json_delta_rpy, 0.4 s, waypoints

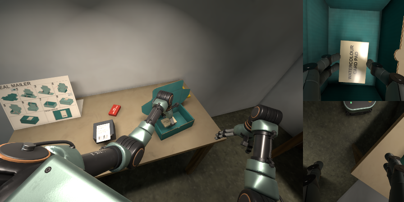R 579 -205 133, -2 8 -100, 9 99 8, 126, tips 0 -75 146, 12 74 147, -12 74 147. L 623 148 61, 16 -13 -98, -62 -79 0, 53, tips 0 35 145, 12 -35 147, -12 -36 146. Base. Camera 128 35 750, 63 30 -71, 43 -90 0

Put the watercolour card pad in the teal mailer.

{"right": {"position": {"x": -0.1, "y": -0.2, "z": -0.1}, "thumb": {"thumb_x": 0.0, "thumb_y": 0.1, "thumb_z": 0.3}, "index": {"index_x": 0.0, "index_y": -0.1, "index_z": 0.1}, "middle": {"middle_x": 0.0, "middle_y": -0.5, "middle_z": 0.5}}, "left": {"position": {"x": 0.5, "y": -0.4, "z": -35.7}, "rotation": {"roll": 0.0, "pitch": -0.2, "yaw": 0.0}, "grip": 0.30, "thumb": {"thumb_x": 0.0, "thumb_y": -12.4, "thumb_z": -2.2}, "index": {"index_x": 0.0, "index_y": 14.9, "index_z": -2.1}, "middle": {"middle_x": 0.0, "middle_y": 4.6, "middle_z": -0.7}}, "base": {"forward": 0.1, "left": -0.1, "turn_left": 0.0}}
